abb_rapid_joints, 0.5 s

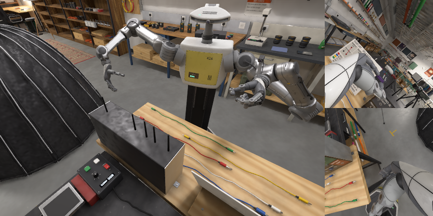R joints 88 137 -119 104 -42 63 -146, 304 -530 1021, 4 88 -47, 48 -43 -77, 104, tips 9 -10 133, 25 112 135, 7 113 135, -11 113 131. L joints 31 60 8 137 -128 66 -63, 540 180 1223, 49 -85 -18, -87 -50 -3, 13, tips 16 -30 122, 18 -71 124, 6 -47 80, -11 -43 72. Torso joints 684. Base. Camera 1075 111 1576, -71 -29 -64, -36 93 -3
T_ROB_R: MoveAbsJ [88.5,137.3,-118.6,104.5,-42.2,63.1,-146.2], vmax, fine, tool0;
T_ROB_R: g_MoveTo 103.7;
T_ROB_R: Set_thumb [8.7,-10.1,133.0];
T_ROB_R: Set_index [24.9,112.4,134.9];
T_ROB_R: Set_middle [6.5,112.8,135.3];
T_ROB_R: Set_ring [-11.4,113.2,131.3];
T_ROB_L: MoveAbsJ [31.4,59.8,7.8,137.0,-127.8,66.0,-63.5], vmax, fine, tool0;
T_ROB_L: g_MoveTo 12.8;
T_ROB_L: Set_thumb [16.3,-30.0,121.9];
T_ROB_L: Set_index [18.1,-71.2,123.8];
T_ROB_L: Set_middle [6.5,-46.9,80.4];
T_ROB_L: Set_ring [-10.6,-43.4,71.8];
Set_torso [684.1];
Set_base [0.0,0.0,0.0];

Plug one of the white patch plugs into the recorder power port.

T_ROB_R: MoveAbsJ [88.5,137.4,-118.6,104.4,-42.1,63.2,-146.3], vmax, fine, tool0;
T_ROB_R: Set_thumb [8.8,-9.9,133.1];
T_ROB_R: Set_index [24.9,112.2,134.9];
T_ROB_R: Set_middle [6.5,112.7,135.4];
T_ROB_R: Set_ring [-11.4,113.1,131.4];
T_ROB_L: MoveAbsJ [49.8,54.6,-23.2,126.9,-125.2,60.3,-75.2], vmax, fine, tool0;
T_ROB_L: g_MoveTo 12.4;
T_ROB_L: Set_thumb [16.5,-29.9,121.8];
T_ROB_L: Set_index [18.0,-71.1,123.8];
T_ROB_L: Set_middle [6.4,-46.6,80.6];
T_ROB_L: Set_ring [-10.5,-43.4,72.1];
